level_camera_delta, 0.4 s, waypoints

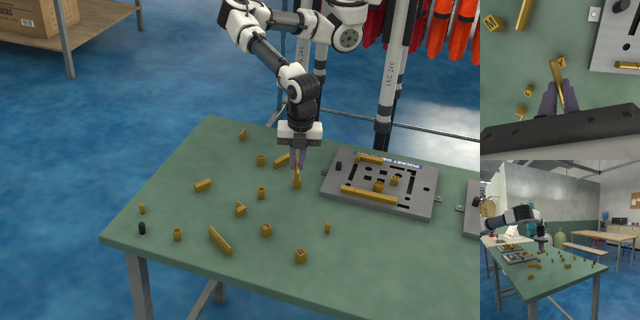R 157 833 1174, 0 100 0, 100 0 -7, 12. Base. Camera 927, 1 57 82, 100 -1 0

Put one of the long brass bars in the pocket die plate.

R640506557500530499488 B500500500
